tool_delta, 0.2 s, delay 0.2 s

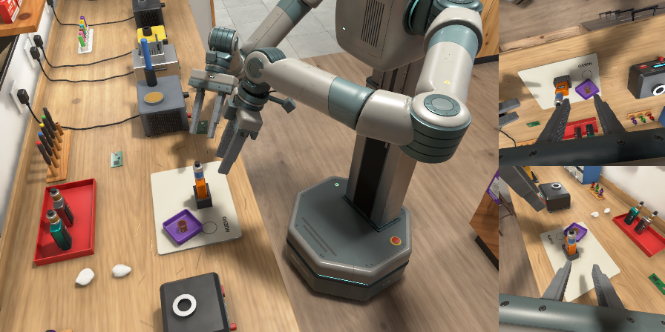R -158 727 890, -26 71 -66, -93 0 36, 44. L -87 672 712, -41 91 -11, 17 -5 -98, 51. Base. Camera 881, -2 70 72, 100 4 0

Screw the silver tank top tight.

done
